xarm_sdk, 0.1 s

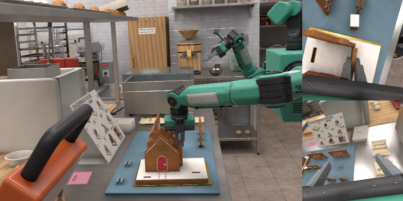R 437 -369 383, 82 21 -53, 16 -98 -13, 110. L 560 320 122, 3 -32 -95, -99 -10 0, 8. Base. Camera 493 1798 582, 11 -98 -19, -99 -11 -5
right.set_servo_cartesian([437.3, -369.3, 383.1, -165.9, -56.8, -2.5])
right.set_gripper_position(850)
left.set_servo_cartesian([559.8, 320.0, 122.2, 179.9, -19.0, -84.1])
left.set_gripper_position(65)
base.move(0.0, 0.0, 0.0)

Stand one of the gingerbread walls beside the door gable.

right.set_servo_cartesian([437.1, -369.1, 383.2, -165.9, -56.9, -2.5])
left.set_servo_cartesian([564.0, 320.5, 120.3, 180.3, -18.8, -86.3])
left.set_gripper_position(0)
